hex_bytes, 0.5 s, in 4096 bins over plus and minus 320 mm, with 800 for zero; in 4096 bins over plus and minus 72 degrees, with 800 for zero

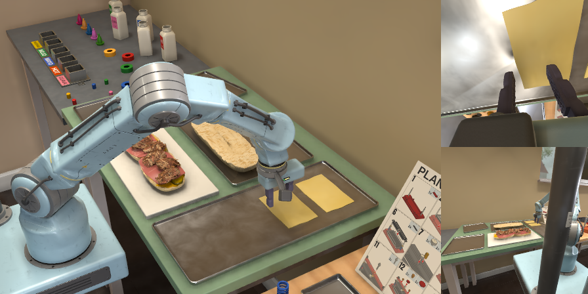R 87 861 1082, 1 100 1, 89 -2 45, 40. Base. Camera 1787, -2 55 84, 100 4 0

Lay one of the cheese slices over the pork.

7F97F98B080280478A711800800800
